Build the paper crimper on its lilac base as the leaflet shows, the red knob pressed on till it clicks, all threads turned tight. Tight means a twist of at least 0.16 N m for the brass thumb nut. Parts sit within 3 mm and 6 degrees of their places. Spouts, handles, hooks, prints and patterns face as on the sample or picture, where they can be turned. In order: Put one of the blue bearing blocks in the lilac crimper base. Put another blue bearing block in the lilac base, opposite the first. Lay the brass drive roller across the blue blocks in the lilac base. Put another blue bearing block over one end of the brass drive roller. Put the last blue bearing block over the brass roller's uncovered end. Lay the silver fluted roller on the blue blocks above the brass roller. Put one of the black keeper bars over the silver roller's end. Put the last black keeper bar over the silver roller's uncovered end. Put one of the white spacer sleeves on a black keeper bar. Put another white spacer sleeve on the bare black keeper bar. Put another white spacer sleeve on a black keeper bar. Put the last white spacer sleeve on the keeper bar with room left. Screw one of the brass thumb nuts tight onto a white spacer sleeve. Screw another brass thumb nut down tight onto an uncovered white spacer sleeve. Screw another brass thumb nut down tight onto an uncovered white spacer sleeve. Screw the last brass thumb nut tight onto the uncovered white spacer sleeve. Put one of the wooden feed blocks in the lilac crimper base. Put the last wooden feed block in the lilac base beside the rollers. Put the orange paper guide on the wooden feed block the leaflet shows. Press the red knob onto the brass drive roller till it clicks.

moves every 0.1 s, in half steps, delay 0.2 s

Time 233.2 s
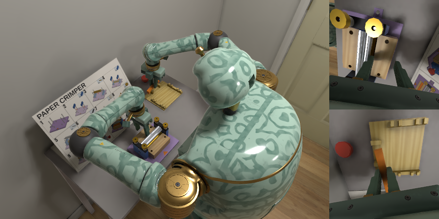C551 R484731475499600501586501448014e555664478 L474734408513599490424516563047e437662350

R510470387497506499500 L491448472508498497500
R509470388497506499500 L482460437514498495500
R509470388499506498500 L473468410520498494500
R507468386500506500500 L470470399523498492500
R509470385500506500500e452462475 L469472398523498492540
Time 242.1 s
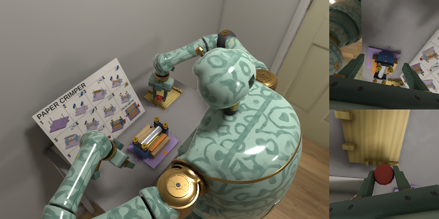C551 R494737453488597480591503459042e569667481 L460711363525593529423501564090e434658276

R540510391443530529500
R536510403450528529500
R524520435467520522500
R511528466482510512500e523520492
R504522488
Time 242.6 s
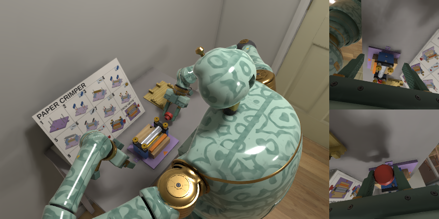C551 R503740428458574447578500438042e591678479 L460711363524593529423501564090e434658276

R502508496
hold
R502500499
hold
hold
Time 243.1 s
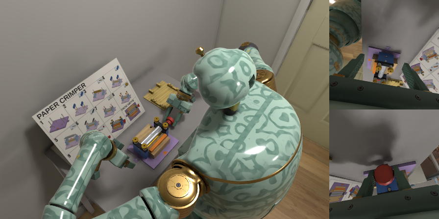C551 R503743427456571446577499437042e592679479 L460711363524593529423501564090e434658276

hold
R500500500
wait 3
R493500490
R488500482
R487498480
R490498485
R491498487
